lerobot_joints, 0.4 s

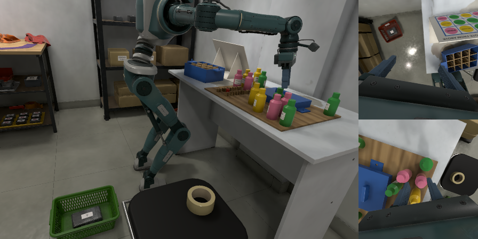R joints 99 94 -100 81 -97 80 40, 364 -655 910, 12 -15 -98, -79 -62 0, 44. L joints 136 51 -124 82 -64 97 10, 482 351 1108, 1 0 -100, -26 -97 0, 110. Torso joints 351. Base. Camera -321 -1284 1119, 33 84 -43, 94 -34 7
{"right_j1.pos": 99.1, "right_j2.pos": 93.6, "right_j3.pos": -100.5, "right_j4.pos": 81.0, "right_j5.pos": -97.2, "right_j6.pos": 80.0, "right_j7.pos": 40.1, "right_grip.pos": 40, "left_j1.pos": 135.9, "left_j2.pos": 50.9, "left_j3.pos": -124.1, "left_j4.pos": 82.2, "left_j5.pos": -63.8, "left_j6.pos": 96.9, "left_j7.pos": 9.7, "left_grip.pos": 100, "t1.pos": 350.9, "forward.pos": 0.0, "left.pos": 0.0, "turn_left.pos": 0.0}

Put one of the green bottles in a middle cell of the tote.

{"right_j1.pos": 96.8, "right_j2.pos": 89.3, "right_j3.pos": -100.2, "right_j4.pos": 66.5, "right_j5.pos": -95.6, "right_j6.pos": 76.7, "right_j7.pos": 35.3, "right_grip.pos": 40, "left_j1.pos": 135.6, "left_j2.pos": 51.3, "left_j3.pos": -124.2, "left_j4.pos": 82.9, "left_j5.pos": -64.1, "left_j6.pos": 96.3, "left_j7.pos": 9.9, "left_grip.pos": 100, "t1.pos": 355.9, "forward.pos": 0.0, "left.pos": 0.0, "turn_left.pos": 0.0}
